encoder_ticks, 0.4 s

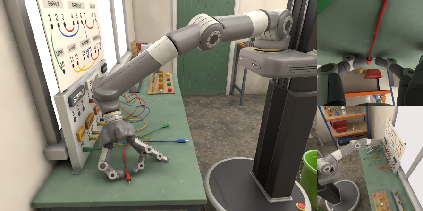R joints -28 85 -22 38 -96 -83 8, 699 405 8, -20 49 -84, -96 -27 7, 22, tips 0 -23 157, 30 125 156, 0 22 161, -30 124 157. Torso joints 818. Camera 622 925 479, -5 -91 -41, -100 7 -4
1725,3012,1793,2479,954,1100,2134,22,0,-23,157,30,125,156,0,22,161,-30,124,157,818

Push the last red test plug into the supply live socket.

1724,3012,1793,2480,955,1102,2132,12,0,-20,158,30,125,157,0,15,160,-30,125,157,818
